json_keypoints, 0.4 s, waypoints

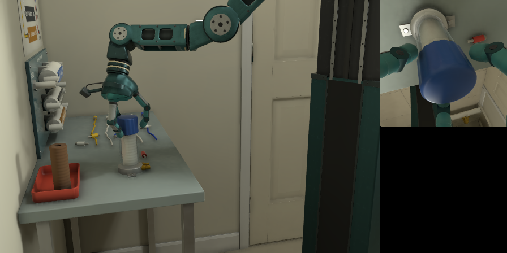R 445 -345 137, -23 -14 -96, -84 -48 26, 66, tips 0 -41 152, 36 21 152, -36 21 152. Base. Camera 977 670 440, -57 -77 -27, -80 60 -2
{"arm": {"points": [472.3, -328.2, 252.6, 481.3, -323.9, 125.5, 409.0, -365.2, 148.3], "thumb": [0.0, -41.4, 152.1], "index": [35.9, 20.7, 151.9], "middle": [-36.0, 20.8, 152.1]}, "base": [0.0, 0.0, 0.000]}

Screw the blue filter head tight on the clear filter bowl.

{"arm": {"points": [449.4, -313.6, 253.5, 452.0, -302.7, 126.2, 435.9, -385.7, 148.9], "thumb": [0.0, -42.4, 152.1], "index": [36.3, 20.8, 151.9], "middle": [-35.6, 20.8, 152.1]}, "base": [0.1, 0.0, 0.000]}
